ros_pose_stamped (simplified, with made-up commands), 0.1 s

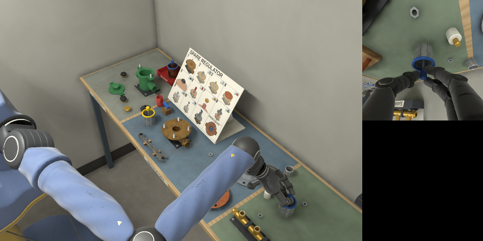R 683 -923 105, 42 -47 -77, 75 66 0, 8, tips 0 -17 176, 15 14 177, -15 13 178. Base. Camera -140 -1196 1233, 51 52 -68, 70 -72 -2
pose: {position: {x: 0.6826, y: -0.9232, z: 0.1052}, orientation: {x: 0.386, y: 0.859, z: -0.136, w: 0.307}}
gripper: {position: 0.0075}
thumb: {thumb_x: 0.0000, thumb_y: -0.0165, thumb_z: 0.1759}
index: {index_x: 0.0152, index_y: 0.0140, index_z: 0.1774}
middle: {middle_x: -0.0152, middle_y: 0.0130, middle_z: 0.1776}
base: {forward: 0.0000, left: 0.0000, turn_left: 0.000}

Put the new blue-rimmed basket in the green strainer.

pose: {position: {x: 0.6828, y: -0.9227, z: 0.1139}, orientation: {x: 0.386, y: 0.859, z: -0.137, w: 0.307}}
gripper: {position: 0.0000}
thumb: {thumb_x: 0.0000, thumb_y: -0.0044, thumb_z: 0.1705}
index: {index_x: 0.0152, index_y: 0.0055, index_z: 0.1738}
middle: {middle_x: -0.0152, middle_y: 0.0036, middle_z: 0.1734}
